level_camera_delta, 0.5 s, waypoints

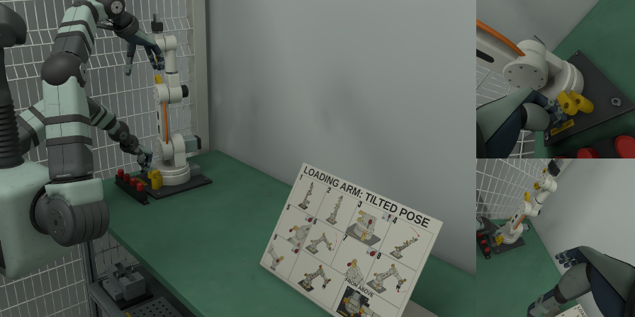R -259 294 1387, 0 100 0, 62 0 78, 81, tips 13 -10 103, 18 89 104, 3 90 105, -11 90 102. L -335 726 1695, -2 100 1, -56 0 -83, 0, tips 12 -46 100, 19 -36 103, 4 -33 100, -9 -36 48. Base. Camera 1657, 0 37 93, 100 1 0

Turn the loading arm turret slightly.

R500500500 L509502492500500500500t498507501i502497501m500492504r500501501 B500500500
